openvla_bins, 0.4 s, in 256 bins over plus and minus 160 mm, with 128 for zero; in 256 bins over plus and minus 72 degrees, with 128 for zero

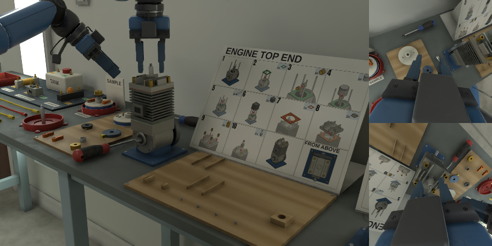R -83 -138 1024, 0 94 33, -100 1 -2, 40. L -200 -149 1169, 65 65 38, 23 31 -92, 45. Base. Camera 415, 0 -95 -31

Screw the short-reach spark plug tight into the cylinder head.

127 109 97 141 124 124 218 128 128 128 128 128 128 121 128 128 128
